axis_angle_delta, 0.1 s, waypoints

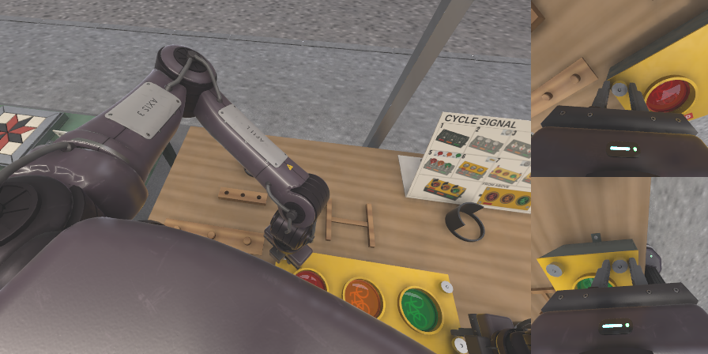R 280 -372 109, 0 1 -100, -95 -32 0, 34. L 276 60 108, 0 0 -100, -29 -96 0, 34. Base. Camera 116 30 743, 47 25 -85, 47 -88 0

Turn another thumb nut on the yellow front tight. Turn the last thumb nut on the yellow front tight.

right position: 0.0 0.0 0.0; rotation: 0.00 0.00 1.00 37.2
left position: -0.1 0.1 0.0; rotation: 0.00 0.00 1.00 36.7
base: 0.0 0.0 0.0
